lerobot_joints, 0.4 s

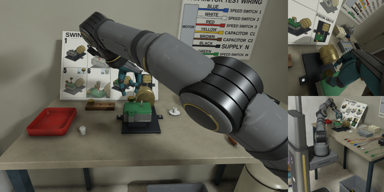R joints -65 54 -46 38 -1 99 92, 468 322 961, 1 2 -100, 53 -85 -1, 20, tips 13 17 104, 13 62 105, 5 36 62. Torso joints 427. Base. Camera -33 319 1179, 90 -8 -42, -7 -100 4
{"j1.pos": -65.4, "j2.pos": 53.7, "j3.pos": -45.7, "j4.pos": 37.9, "j5.pos": -1.2, "j6.pos": 99.1, "j7.pos": 92.4, "grip.pos": 25, "thumb_x.pos": 12.7, "thumb_y.pos": 16.7, "thumb_z.pos": 104.2, "index_x.pos": 12.9, "index_y.pos": 62.0, "index_z.pos": 105.1, "middle_x.pos": 5.3, "middle_y.pos": 36.3, "middle_z.pos": 61.8, "t1.pos": 427.2, "forward.pos": 0.0, "left.pos": 0.0, "turn_left.pos": 0.0}

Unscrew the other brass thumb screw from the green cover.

{"j1.pos": -64.4, "j2.pos": 54.7, "j3.pos": -45.6, "j4.pos": 36.0, "j5.pos": -1.1, "j6.pos": 101.4, "j7.pos": 92.3, "grip.pos": 25, "thumb_x.pos": 12.6, "thumb_y.pos": 16.6, "thumb_z.pos": 104.2, "index_x.pos": 12.9, "index_y.pos": 61.7, "index_z.pos": 105.0, "middle_x.pos": 5.3, "middle_y.pos": 36.5, "middle_z.pos": 61.3, "t1.pos": 427.2, "forward.pos": 0.2, "left.pos": 0.2, "turn_left.pos": 0.0}
